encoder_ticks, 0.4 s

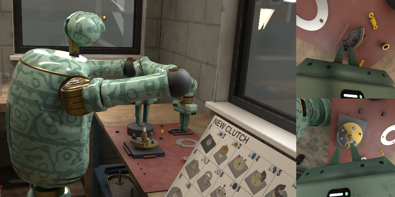R joints 115 27 -90 126 -110 106 -52, 357 -69 141, 0 1 -100, 89 45 1, 28. L joints 104 15 -106 59 129 -94 91, 627 124 33, 0 0 -100, -35 94 0, 15. Torso joints 257. Base. Camera -57 -1375 571, 31 92 -24, 95 -30 5
3354,2360,1025,3487,792,3255,1460,28,3231,2216,847,2714,3513,973,3083,15,257,0,0,2048

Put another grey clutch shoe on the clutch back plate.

3339,2534,986,3472,745,3275,1592,28,3235,2217,847,2718,3515,971,3087,7,257,0,0,2048
